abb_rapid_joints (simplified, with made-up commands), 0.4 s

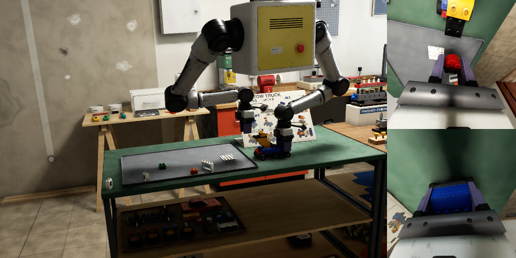R joints 17 45 -93 120 16 -76 9, 142 -169 864, 0 0 -100, -98 18 0, 63. L joints 43 21 -107 128 35 -94 12, 173 30 976, 0 0 -100, -98 17 0, 31. Torso joints 565. Camera -1247 892 1436, 89 -37 -26, -40 -92 -6
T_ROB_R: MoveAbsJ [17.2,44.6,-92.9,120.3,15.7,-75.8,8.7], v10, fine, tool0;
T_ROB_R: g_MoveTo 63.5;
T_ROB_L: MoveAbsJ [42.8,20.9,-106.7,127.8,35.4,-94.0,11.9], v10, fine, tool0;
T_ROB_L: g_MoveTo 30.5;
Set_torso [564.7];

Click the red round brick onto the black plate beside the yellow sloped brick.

T_ROB_R: MoveAbsJ [17.2,44.6,-92.9,120.3,15.6,-75.7,8.8], v10, fine, tool0;
T_ROB_R: g_MoveTo 53.4;
T_ROB_L: MoveAbsJ [41.2,8.8,-103.8,121.4,38.3,-99.0,14.4], v200, fine, tool0;
T_ROB_L: g_MoveTo 0.6;
